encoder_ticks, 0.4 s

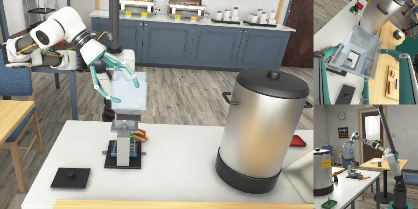R joints 127 33 -81 73 -57 75 -128, 689 43 349, 18 68 -71, 98 -16 9, 106, tips 0 -82 198, 40 26 199, -41 26 200. Torso joints 144. Base. Camera 1494 -2 700, -88 17 -45, 15 99 8
3493,2426,1127,2878,1404,2901,595,106,0,-82,198,40,26,199,-41,26,200,144,0,0,2048

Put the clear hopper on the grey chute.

3525,2513,1124,3058,1396,2860,714,91,0,-56,201,36,12,198,-36,11,198,141,0,0,2048
